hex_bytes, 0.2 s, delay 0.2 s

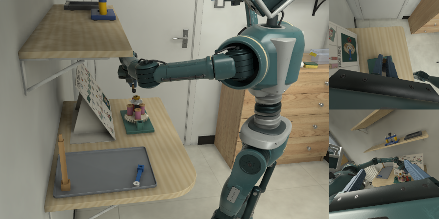R 286 157 1608, -76 7 -65, -64 12 76, 110. L -129 564 1467, 8 82 57, 99 -1 -12, 11. Base. Camera 729, 2 43 90, 100 -4 0

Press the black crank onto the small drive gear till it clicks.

800800800800800800000800800800800800800FF8800800800
